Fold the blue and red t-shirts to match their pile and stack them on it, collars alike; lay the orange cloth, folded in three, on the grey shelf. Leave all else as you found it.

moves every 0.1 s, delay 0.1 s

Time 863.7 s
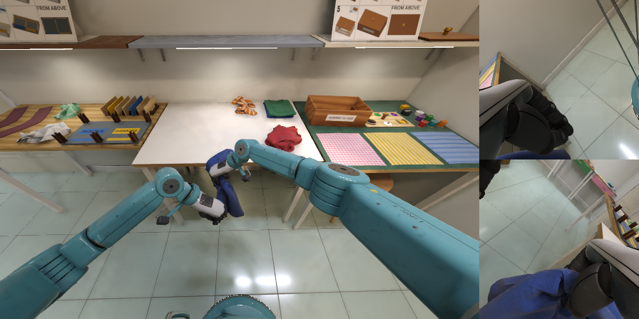C546 R480638344501600501400500509000t495546618i519535619m508549626e550571293 L478635303500600500400500507000t511455621i522454624m503447627e404597259 E499546

Li501496502
hold
hold
Li500501500m501502499
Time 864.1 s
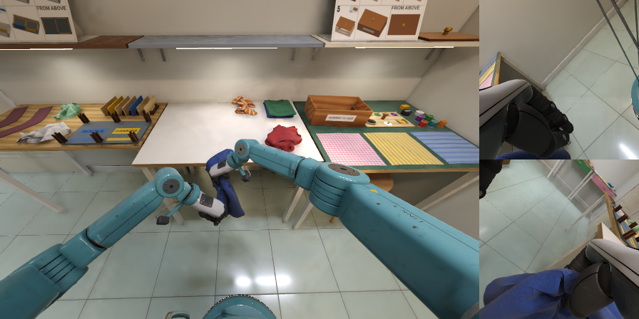C546 R480638344501600501400500509000t495546618i519535619m508549626e550571293 L478635303500600500400500507000t513457622i523449626m504448626e404597259 E499546

Lt502495499i500504498m501503498
Lt501499501i500501500m500502499
Li500501500m500502499
Lt501499500
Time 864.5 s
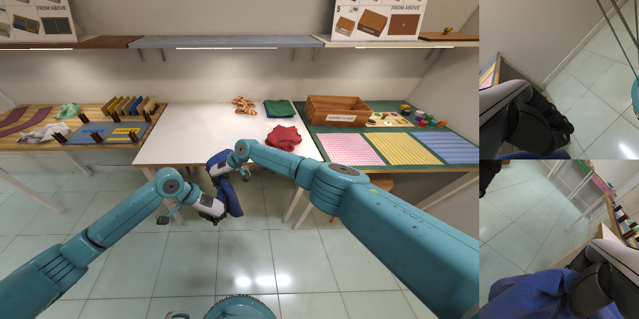C546 R480638344501600501400501509000t495546618i519535619m508549626e550571293 L478635303500600500400500507000t513458622i523452625m504449626e404597259 E499546

hold
hold
hold
Lt501499500
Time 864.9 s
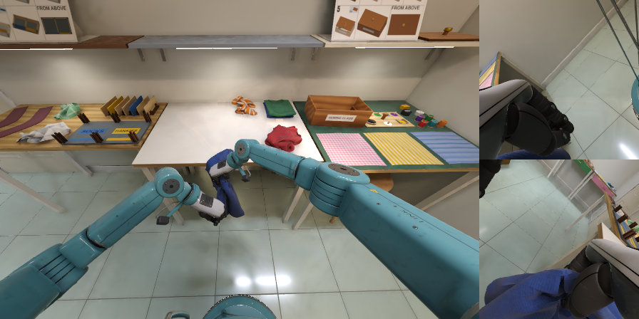C546 R480638344501600501400501509000t495546618i519535619m508549626e550571293 L478635303500600500400500507000t513457622i523450626m504449626e404597259 E499546

Li499501500
hold
Li499502499
Lt501498500
